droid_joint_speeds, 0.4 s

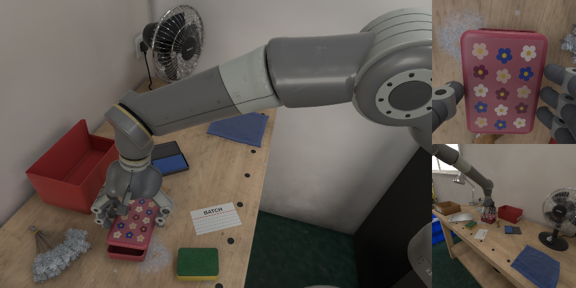R joints 26 52 -8 71 -4 61 -34, 679 -340 80, 11 1 -99, 93 -34 10, 92, tips 0 -61 175, 30 55 178, 0 55 178, -30 55 178. Torso joints 823. Camera 635 71 660, -24 -71 -66, -96 26 8

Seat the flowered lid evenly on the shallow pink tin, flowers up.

[-0.01, 0.09, 0.01, -0.03, 0.03, -0.07, 0.03, 0.49, 0.000, 0.000, 0.000, 0.000, 0.000, 0.000, 0.000, 0.000, 0.000, 0.000, 0.000, 0.000, 0.000]
